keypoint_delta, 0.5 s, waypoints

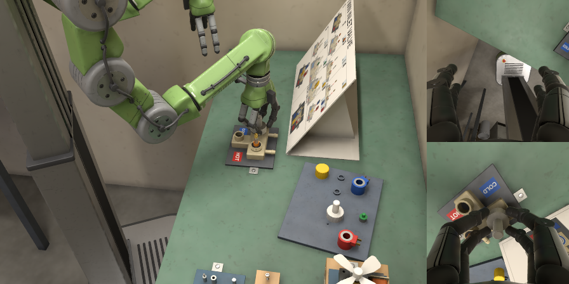R 52 851 952, 0 100 0, 72 0 69, 24, tips 18 -20 146, 18 20 146, -18 20 146, -18 -20 146. L -90 718 1208, 0 100 0, 25 0 -97, 126, tips 18 74 147, 18 -74 147, -18 -74 147, -18 74 147. Base. Camera 908, -6 69 72, 100 9 0

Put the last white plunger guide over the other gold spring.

R501476497495499495507499506t500496500i500504500m500504500r500496500 L500500500500500500500500500 B500500500
